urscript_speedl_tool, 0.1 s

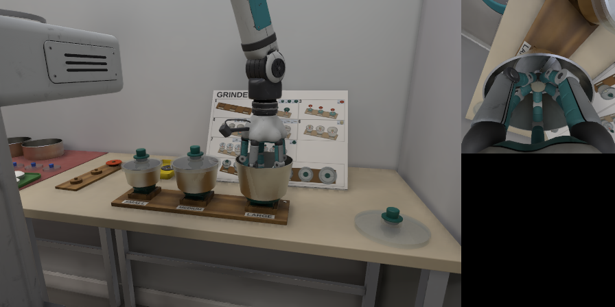R 77 249 684, 0 100 0, 54 0 84, 21, tips 0 -19 146, 17 -5 146, 11 15 145, -12 15 146, -18 -6 146. Base. Camera 346, 0 27 96, 100 1 0

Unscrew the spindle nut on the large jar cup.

speedl(in_tool([0.003, 0.002, 0.000, 0.01, 0.01, -1.96]), a=5)
rq_move(245)
set_thumb([0.000, 0.000, 0.000])
set_index([0.000, 0.000, 0.000])
set_middle([0.000, 0.000, 0.000])
set_ring([0.000, 0.000, 0.000])
set_little([0.000, 0.000, 0.000])
set_base([0.000, 0.000, 0.00])
